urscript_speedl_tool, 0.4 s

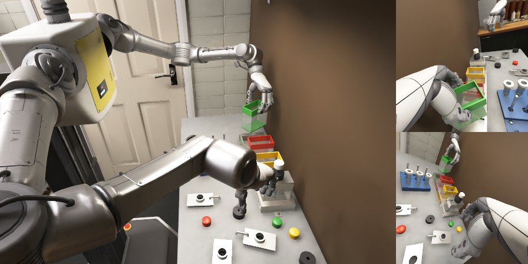R 103 515 431, 0 100 0, 68 0 73, 69, tips 12 8 134, 25 94 136, 7 93 135, -11 94 131. L 212 543 947, -25 95 -18, -58 0 82, 53, tips 13 -15 134, 25 -84 135, 7 -85 136, -11 -85 131. Base. Camera 1615, -4 57 82, 100 7 0

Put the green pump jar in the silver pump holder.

speedl(in_tool([0.000, 0.000, 0.000, 0.00, 0.00, 0.00]), a=5) # right
rq_move(85) # right
set_thumb([0.000, 0.000, 0.000]) # right
set_index([0.000, 0.000, 0.000]) # right
set_middle([0.000, 0.000, 0.000]) # right
set_ring([0.000, 0.000, 0.000]) # right
speedl(in_tool([-0.021, 0.007, 0.002, 0.22, -0.02, -0.67]), a=5) # left
rq_move(162) # left
set_thumb([0.000, 0.000, 0.000]) # left
set_index([0.000, 0.000, 0.000]) # left
set_middle([0.000, 0.000, 0.000]) # left
set_ring([0.000, 0.000, 0.000]) # left
set_base([0.000, 0.000, 0.000])
